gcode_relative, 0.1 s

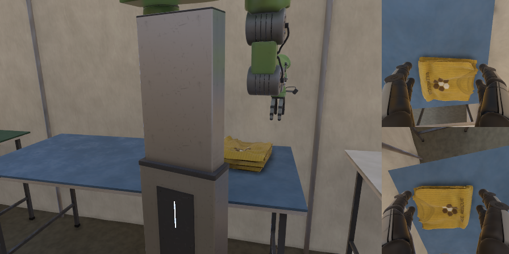R 570 -147 260, 0 0 -100, -100 -9 0, 126, tips 19 -74 146, 18 74 146, -18 74 146, -18 -74 146. L 538 201 259, -1 0 -100, 100 9 -1, 126, tips 18 74 146, 18 -74 147, -18 -74 147, -18 74 147. Base. Camera -818 -432 548, 84 48 -24, 49 -87 -2

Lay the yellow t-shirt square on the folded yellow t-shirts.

G4 P0
